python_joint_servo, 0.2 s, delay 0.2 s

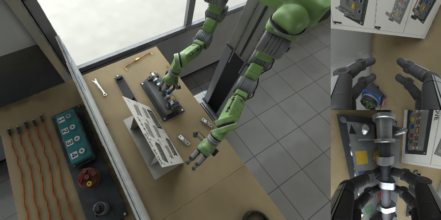R joints -26 -28 59 82 28 -113 61, 471 -47 114, 36 1 -93, 93 0 36, 14, tips 19 -15 145, 18 15 145, -18 15 145, -18 -15 145. L joints 27 -23 71 64 32 -85 10, 582 419 199, 64 19 -75, -73 -15 -66, 40, tips 18 28 147, 18 -28 147, -18 -27 147, -18 28 146. Torso joints 758. Base. Camera 820 500 1119, -25 -38 -89, -86 50 3
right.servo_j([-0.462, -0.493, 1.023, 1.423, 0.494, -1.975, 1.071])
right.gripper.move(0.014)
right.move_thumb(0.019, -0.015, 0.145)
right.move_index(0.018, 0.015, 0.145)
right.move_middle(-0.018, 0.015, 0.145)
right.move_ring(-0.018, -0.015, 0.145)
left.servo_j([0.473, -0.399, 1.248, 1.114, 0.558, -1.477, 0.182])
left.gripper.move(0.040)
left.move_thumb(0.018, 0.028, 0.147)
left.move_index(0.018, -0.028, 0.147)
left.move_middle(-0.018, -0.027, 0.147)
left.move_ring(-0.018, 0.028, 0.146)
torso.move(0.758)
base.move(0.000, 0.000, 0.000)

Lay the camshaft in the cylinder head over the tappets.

right.servo_j([-0.461, -0.496, 1.016, 1.428, 0.488, -1.962, 1.064])
right.gripper.move(0.000)
right.move_thumb(0.019, 0.007, 0.134)
right.move_index(0.018, -0.015, 0.128)
right.move_middle(-0.018, -0.017, 0.128)
right.move_ring(-0.018, 0.016, 0.128)
left.servo_j([0.474, -0.401, 1.248, 1.117, 0.559, -1.475, 0.181])
left.move_middle(-0.018, -0.027, 0.146)
